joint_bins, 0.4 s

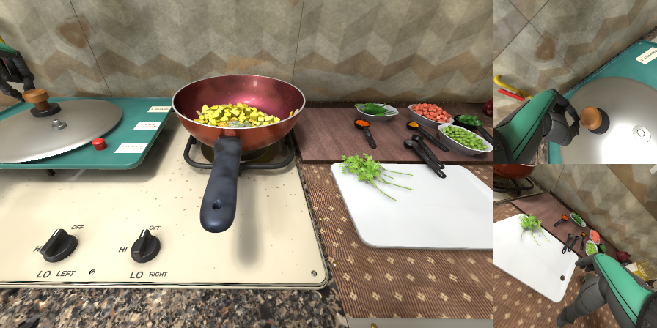R joints 15 57 53 125 73 -111 7, 391 -451 105, 0 0 -100, 100 0 0, 96, tips 15 -12 123, 21 106 124, 4 106 125, -13 107 122, -28 104 102. L joints 88 47 -19 64 48 -93 -6, 657 484 127, 0 0 -100, -100 -4 0, 0, tips 12 -41 120, 18 -51 120, 7 -45 62, -10 -43 56, -22 -42 51. Torso joints 130. Base. Head 0 24. Camera 218 0 305, 76 0 -65, 0 -100 0

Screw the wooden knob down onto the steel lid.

128 128 128 128 128 128 128 255 128 128 128 128 128 128 128 128 128 128 128 128 128 128 128 128 128 128 128 128 128 128 6 128 136 132 126 119 133 128 129 137 128 131 136 128 130 135 128 128 128 128 128 128
